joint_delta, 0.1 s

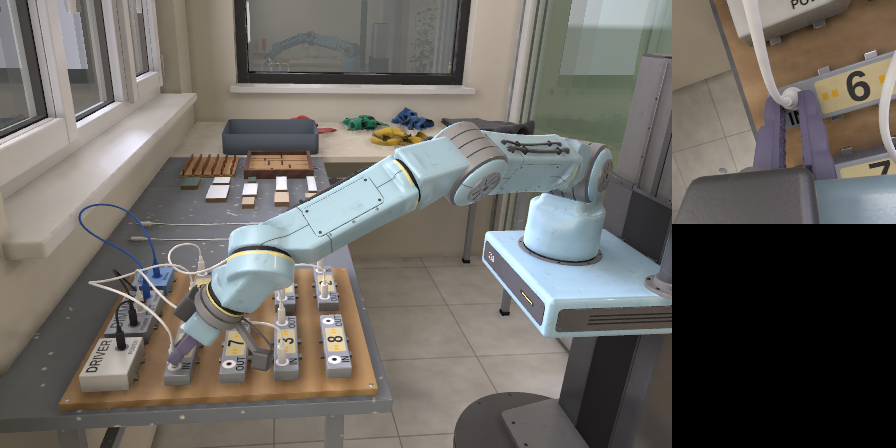R joints -40 74 -31 44 -6 40 33, 791 336 56, 62 -8 -78, -13 -99 0, 10. Torso joints 468. Camera 641 968 500, -10 -92 -37, -99 10 2

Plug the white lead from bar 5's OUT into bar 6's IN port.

R504515502489502499503490
